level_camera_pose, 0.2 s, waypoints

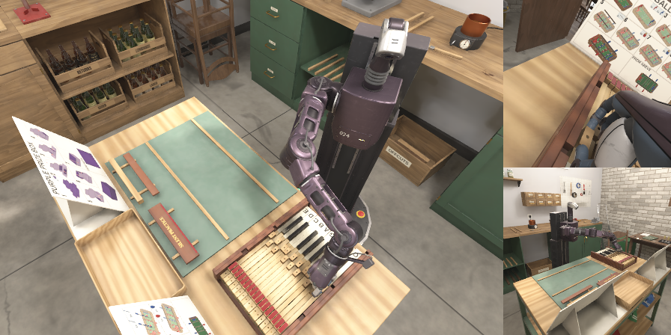R 211 909 272, 10 99 -10, -77 2 -64, 11, tips 14 22 91, 15 55 92, 6 38 54, -9 35 49, -18 35 44. Base. Camera 967, 0 78 62, 100 0 0
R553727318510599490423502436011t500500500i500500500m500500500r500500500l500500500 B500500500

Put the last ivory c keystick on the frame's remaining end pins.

R553729318509599488423500436000t500502499i501495498
